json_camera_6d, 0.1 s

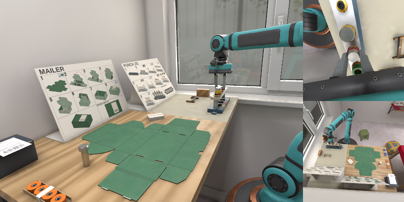R 372 -79 1009, 7 96 26, -86 -7 50, 29. Camera 331, -7 -96 -27
{"arm": {"position": [0.372, -0.079, 1.009], "rotation": [-0.499, 0.265, -0.825, -0.864, -0.070, 0.499], "gripper": 0.029}}

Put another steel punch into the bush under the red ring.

{"arm": {"position": [0.373, -0.078, 1.009], "rotation": [-0.499, 0.265, -0.825, -0.863, -0.068, 0.500], "gripper": 0.044}}
